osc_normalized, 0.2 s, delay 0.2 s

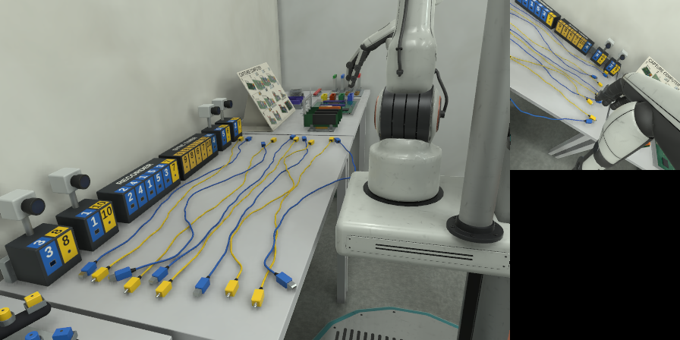R 143 -459 235, 0 0 -100, 100 0 0, 136, tips 21 -16 175, 30 148 177, 6 149 178, -18 150 173, -40 147 146. Base. Camera 86 826 429, 35 -87 -36, -94 -34 -8

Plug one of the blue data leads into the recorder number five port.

[0.001, 0.000, -0.122, 0.000, 0.000, 0.000, -1.00, 0.000, 0.000, 0.000, 0.000, 0.000, 0.000, 0.000, 0.000, 0.000, 0.000, 0.000, 0.000, 0.000, 0.000, 0.000, 0.000, 0.000, 0.000]
